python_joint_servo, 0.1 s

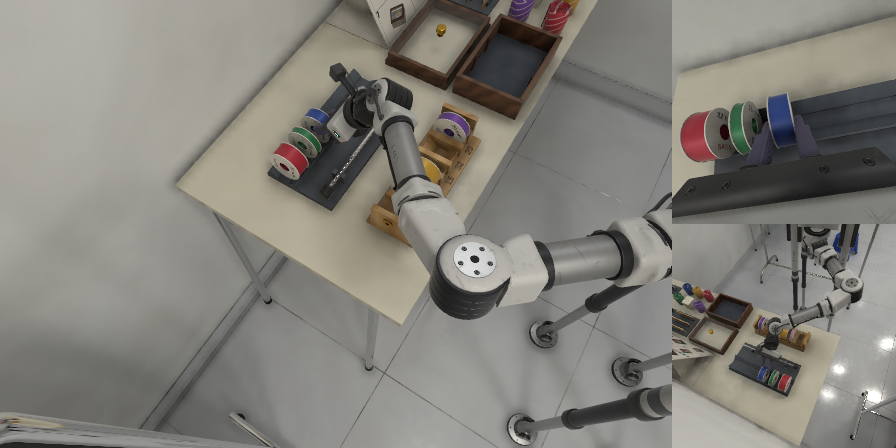R joints -42 94 99 100 125 56 -64, 901 -92 70, 67 -11 -73, -15 -99 0, 28. Torso joints 639. Camera 574 469 894, 22 -38 -90, -91 -42 -5
arm.servo_j([-0.727, 1.646, 1.722, 1.744, 2.187, 0.977, -1.116])
arm.gripper.move(0.028)
torso.move(0.639)

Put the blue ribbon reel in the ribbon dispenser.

arm.gripper.move(0.000)
